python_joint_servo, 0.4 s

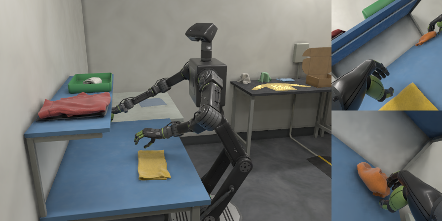R joints 49 39 -69 63 -4 -14 74, 687 -281 852, 49 6 -87, 86 12 49, 44, tips 15 18 124, 21 76 125, 4 77 125, -13 75 122, -27 77 109. L joints 41 72 -93 129 -45 -51 112, 414 221 907, 56 -16 -81, -80 16 -58, 36, tips 14 -21 124, 21 -73 125, 4 -73 125, -13 -73 122, -28 -75 109. Torso joints 479. Base. Camera 388 1670 1574, -7 -95 -31, -100 8 -1
right.servo_j([0.863, 0.687, -1.198, 1.096, -0.068, -0.242, 1.290])
right.gripper.move(0.044)
right.move_thumb(0.015, 0.018, 0.124)
right.move_index(0.021, 0.076, 0.125)
right.move_middle(0.004, 0.077, 0.125)
right.move_ring(-0.013, 0.075, 0.122)
right.move_little(-0.027, 0.077, 0.109)
left.servo_j([0.715, 1.262, -1.621, 2.245, -0.779, -0.891, 1.963])
left.gripper.move(0.036)
left.move_thumb(0.014, -0.021, 0.124)
left.move_index(0.021, -0.073, 0.125)
left.move_middle(0.004, -0.073, 0.125)
left.move_ring(-0.013, -0.073, 0.122)
left.move_little(-0.028, -0.075, 0.109)
torso.move(0.479)
base.move(0.000, 0.000, 0.000)

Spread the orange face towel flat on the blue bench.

right.gripper.move(0.036)
right.move_thumb(0.015, 0.021, 0.124)
right.move_index(0.021, 0.073, 0.125)
right.move_middle(0.004, 0.072, 0.125)
right.move_ring(-0.013, 0.072, 0.122)
right.move_little(-0.027, 0.075, 0.109)
left.move_thumb(0.015, -0.021, 0.124)
